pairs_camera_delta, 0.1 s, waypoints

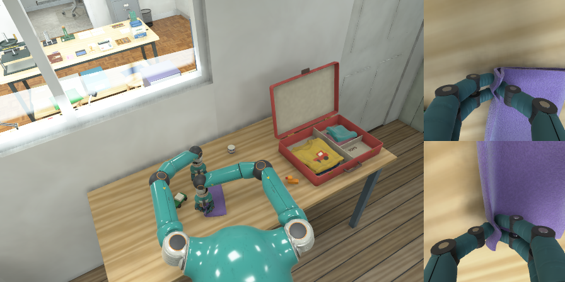R -33 366 1548, 9 73 68, 98 -17 6, 0, tips 0 -9 143, 12 8 145, -12 8 145. L -68 233 1705, 8 74 67, 98 -17 6, 0, tips 0 9 144, 12 -8 145, -12 -8 145. Base. Camera 1334, -9 -74 -67

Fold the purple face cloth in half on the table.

R: position x=-4 y=-1 z=-2 rotation rx=+0.2 ry=+0.1 rz=+0.1 grip=+41 thumb thumb_x=+0 thumb_y=-20 thumb_z=+3 index index_x=+0 index_y=+21 index_z=+2 middle middle_x=+0 middle_y=+21 middle_z=+2 | L: position x=-5 y=-2 z=-2 rotation rx=-0.1 ry=+0.0 rz=+0.1 grip=+42 thumb thumb_x=+0 thumb_y=+20 thumb_z=+1 index index_x=+0 index_y=-20 index_z=+1 middle middle_x=+0 middle_y=-21 middle_z=+1 | base forward=+0 left=+0 turn_left=+0.0
